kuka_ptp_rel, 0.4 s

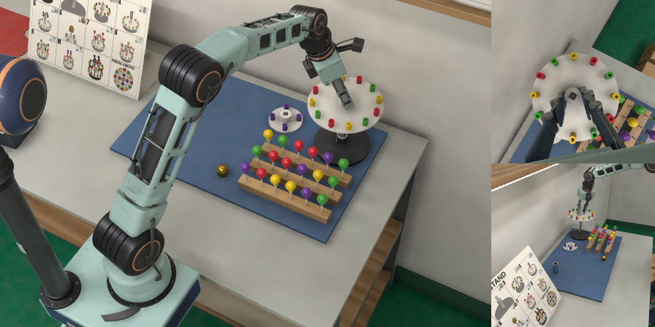R joints 12 33 1 79 -15 51 41, 650 -185 200, 25 -25 -93, -71 -71 0, 31. Torso joints 305. Base. Camera -441 -613 1421, 51 35 -78, 50 -87 -6

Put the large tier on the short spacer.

PTP_REL {A1 -0.65, A2 2.72, A3 -0.98, A4 3.49, A5 -0.76, A6 -6.09, A7 1.73}
GRIP(22.3)
